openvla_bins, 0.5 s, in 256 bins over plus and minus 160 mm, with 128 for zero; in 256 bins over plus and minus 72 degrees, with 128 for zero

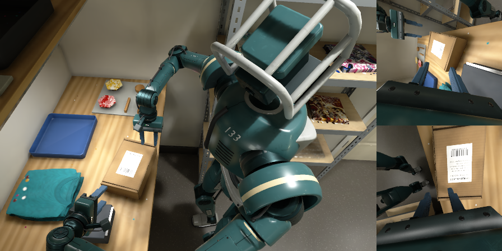R -163 68 980, -7 80 60, -100 -9 1, 42. L -288 238 790, 17 -28 94, -17 94 31, 50. Base. Camera 961, 5 -63 -77

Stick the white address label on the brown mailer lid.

157 188 157 133 132 131 0 128 128 128 128 128 128 115 128 128 128
